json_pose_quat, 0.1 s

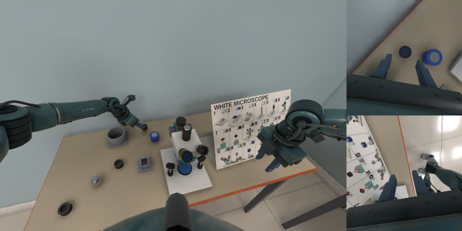R 371 -297 184, 0 1 -100, -96 -27 0, 37. L 641 198 84, 35 -34 -87, -70 -71 0, 56. Base. Camera 113 2 614, 75 2 -66, 2 -100 0
{"right": {"position": [0.371, -0.297, 0.184], "rotation": [0.005, -0.795, 0.606, 0.004], "gripper": 0.037}, "left": {"position": [0.641, 0.198, 0.084], "rotation": [0.095, 0.895, -0.367, 0.236], "gripper": 0.056}, "base": [0.000, 0.000, 0.000]}

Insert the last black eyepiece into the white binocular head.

{"left": {"position": [0.644, 0.194, 0.076]}}
